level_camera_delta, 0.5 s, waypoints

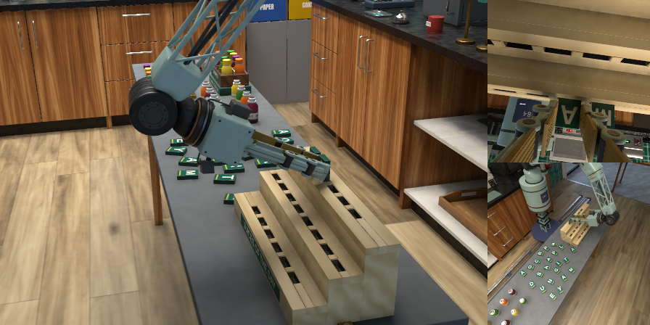R 127 471 1101, 87 44 21, -23 0 97, 35. Camera 642, -1 39 92, 100 2 0

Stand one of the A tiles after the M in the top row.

R500505500500500500466
